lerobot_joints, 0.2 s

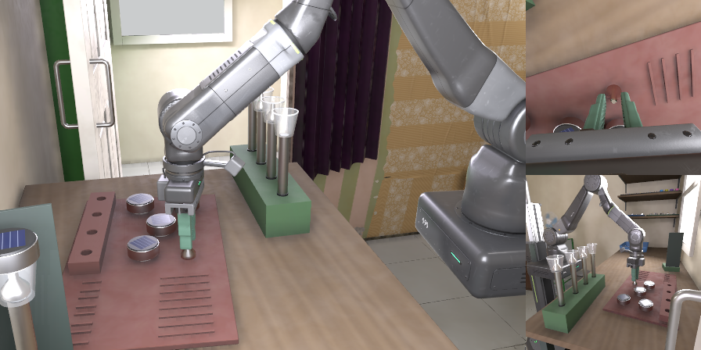R joints -3 55 75 0 50 15, 631 -34 48, 0 0 -100, 20 98 0, 22. Torso joints 455. Camera 628 818 527, -14 -91 -39, -99 14 1
{"j1.pos": -3.2, "j2.pos": 55.1, "j3.pos": 75.0, "j4.pos": -0.1, "j5.pos": 49.9, "j6.pos": 14.9, "grip.pos": 20, "t1.pos": 454.8}

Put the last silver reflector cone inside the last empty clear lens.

{"j1.pos": -3.2, "j2.pos": 55.1, "j3.pos": 75.0, "j4.pos": -0.1, "j5.pos": 49.9, "j6.pos": 14.9, "grip.pos": 0, "t1.pos": 454.8}
